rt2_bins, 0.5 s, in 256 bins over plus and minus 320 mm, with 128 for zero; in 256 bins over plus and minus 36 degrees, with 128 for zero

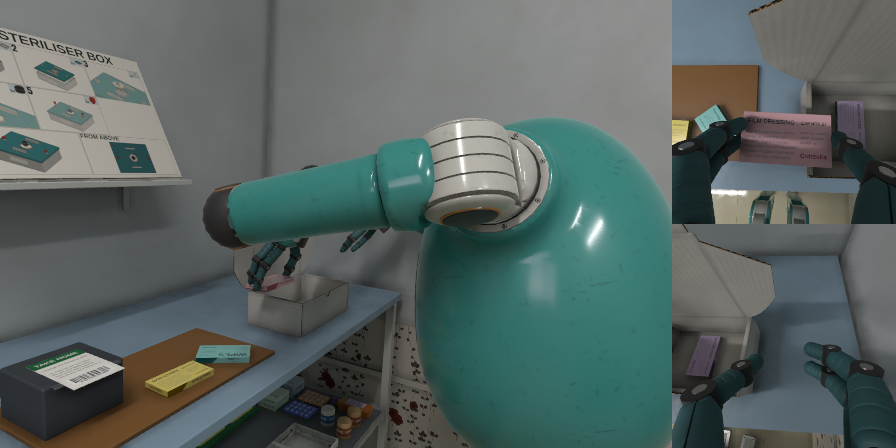R 514 -334 162, 64 11 -76, 17 -99 0, 44, tips 0 -31 145, 12 30 147, -12 30 147. L 505 10 139, 40 6 -92, 5 -100 -5, 94, tips 0 60 145, 12 -48 147, -12 -55 147. Base. Camera -129 742 398, 54 -83 -14, -84 -55 5

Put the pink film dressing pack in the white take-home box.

0 128 128 128 128 128 128 165 128 128 128 128 128 128 128 128 128 134 83 125 129 125 123 99 128 127 128 128 129 128 128 129 128 128 128 128
